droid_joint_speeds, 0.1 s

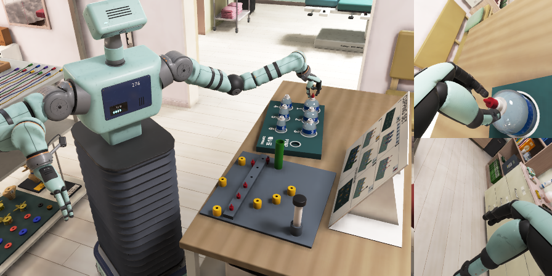R joints 14 86 10 127 100 -92 68, 428 -365 232, 0 0 -100, 100 0 0, 81, tips 13 -10 103, 18 89 104, 3 90 105. L joints 7 56 61 63 44 -90 40, 244 838 103, 0 1 -100, -28 -96 -1, 14, tips 13 -21 105, 13 -58 105, 5 -37 59. Torso joints 240. Base. Camera 1306 -507 925, -69 48 -53, 59 81 -3

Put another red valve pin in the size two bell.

[0.00, 0.00, 0.00, 0.00, 0.00, 0.00, 0.00, 0.00, 0.000, 0.000, 0.000, 0.000, 0.000, 0.000, 0.000, 0.000, 0.000, 0.00, 0.01, 0.03, 0.06, 0.03, -0.10, 0.03, 0.82, 0.000, 0.000, 0.000, 0.000, 0.000, 0.000, 0.000, -0.001, 0.014, 0.000, 0.000, 0.000, 0.00]
